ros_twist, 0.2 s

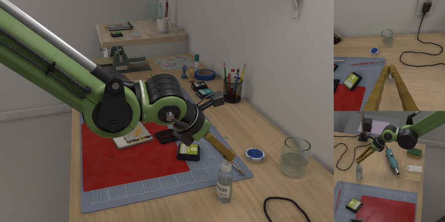R 647 602 914, 34 57 -75, 86 -51 1, 0. Camera 820 23 1349, -45 76 -47, 87 50 -2

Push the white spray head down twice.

twist: {linear: {x: 0.001, y: 0.000, z: 0.026}, angular: {x: 0.00, y: 0.00, z: 0.00}}
gripper: {position: 0.000}
